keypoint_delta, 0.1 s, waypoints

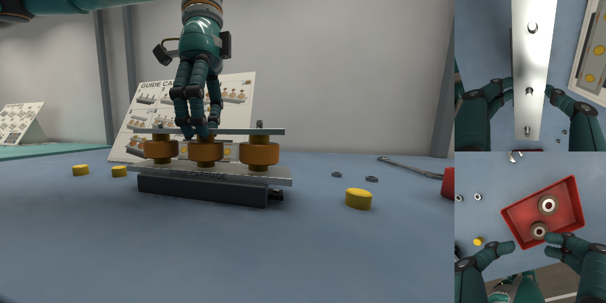R 361 -42 158, 0 100 -1, 84 -1 -54, 41, tips 0 -30 129, 12 28 131, -12 28 131. L -35 -1 264, 1 100 0, 29 0 96, 45, tips 0 30 145, 12 -32 147, -12 -32 147. Base. Camera 102, 0 14 99, 100 0 0

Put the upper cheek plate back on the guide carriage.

R479519526508500492496500508t500506500i500495500m500495500 L500499500501500504498500496t500503500i500497500m500497500 B500500500
